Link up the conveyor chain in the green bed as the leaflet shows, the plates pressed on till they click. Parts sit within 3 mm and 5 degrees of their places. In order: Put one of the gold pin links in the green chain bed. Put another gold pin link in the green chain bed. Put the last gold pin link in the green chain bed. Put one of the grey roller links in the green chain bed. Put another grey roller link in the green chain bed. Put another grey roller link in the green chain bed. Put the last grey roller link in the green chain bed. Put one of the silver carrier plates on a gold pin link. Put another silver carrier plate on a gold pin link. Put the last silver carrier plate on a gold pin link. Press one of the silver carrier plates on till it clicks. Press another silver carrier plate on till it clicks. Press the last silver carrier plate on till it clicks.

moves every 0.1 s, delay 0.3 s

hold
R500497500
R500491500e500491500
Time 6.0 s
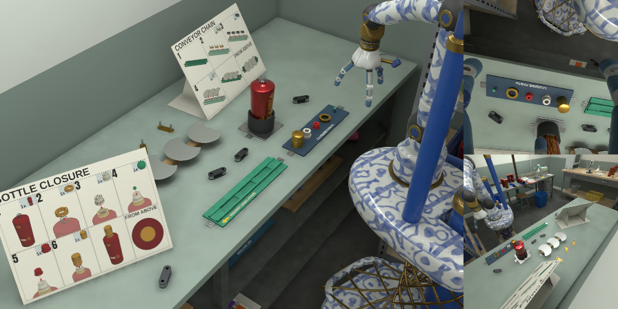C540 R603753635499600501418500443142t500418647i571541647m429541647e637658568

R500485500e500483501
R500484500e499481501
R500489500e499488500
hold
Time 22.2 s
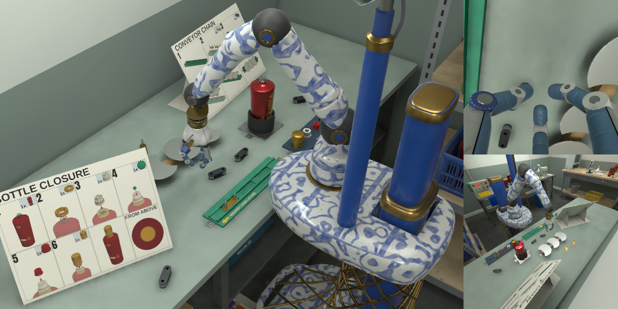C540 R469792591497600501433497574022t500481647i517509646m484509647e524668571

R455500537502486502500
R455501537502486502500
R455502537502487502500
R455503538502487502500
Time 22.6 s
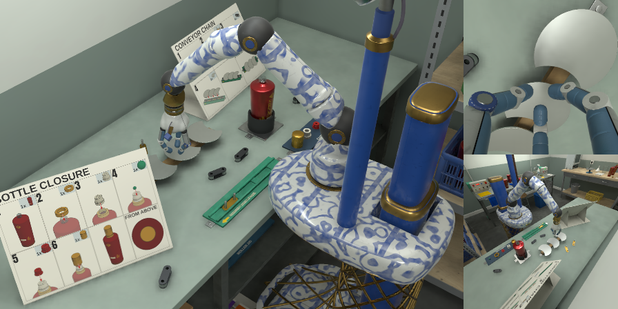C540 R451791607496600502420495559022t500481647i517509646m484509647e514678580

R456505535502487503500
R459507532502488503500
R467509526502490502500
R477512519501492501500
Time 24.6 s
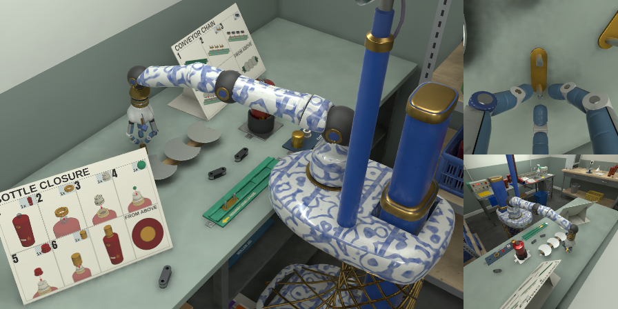C540 R421806635492600504403492524022t500481647i517509646m484509647e498729598

hold
R500499500
hold
hold
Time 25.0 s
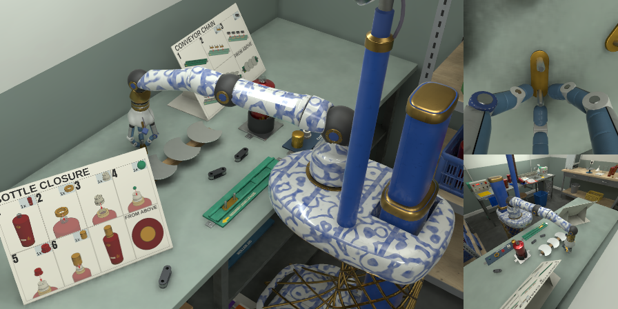C540 R420808635492600504403492524022t500481647i517509646m484509647e497732598

Rt500503500i498499500m503499500
Rt500505500i496498500m505498500
Rt500505500
Rt500505500i496498500m505497500
Rt500505500i496498500m505497500
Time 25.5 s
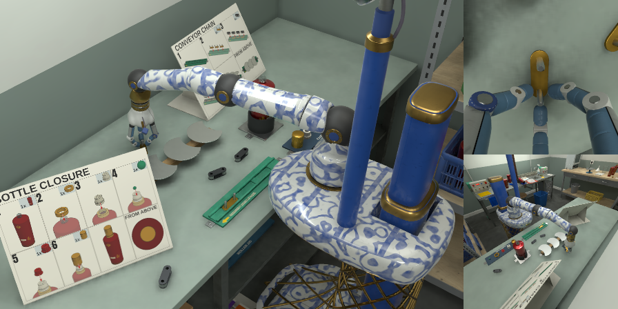C540 R420808635492600504403491524021t500481647i516509646m484509647e497731598

Rt500505500i496498500m505497500
Rt500506500i496498500m505497500
Rt500501500i496498500m501499500
Rt500503498i497498498m504497497
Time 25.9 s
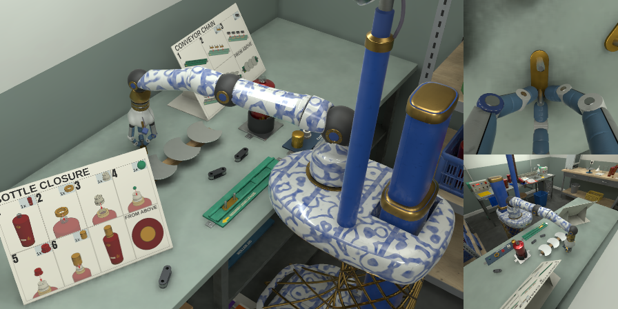C540 R420808635492600504403491524010t500488647i512507647m490506647e497731598

Rt500506496i493496495m509495494
Rt500509495i491495494m511494493
Rt500507497i493496496m509495495
Rt500506497
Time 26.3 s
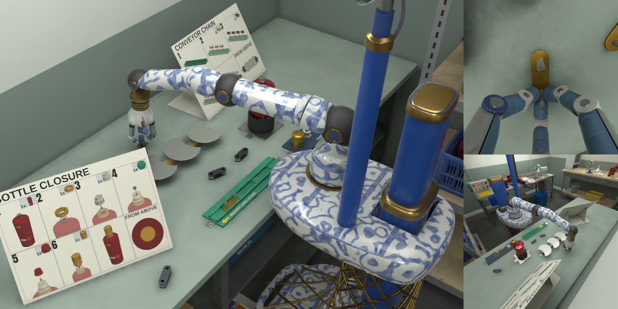C540 R420808635492600504403491524005t500490647i510506647m491505647e497731598

hold
hold
R500494500
R501488500
R505479500500502500500
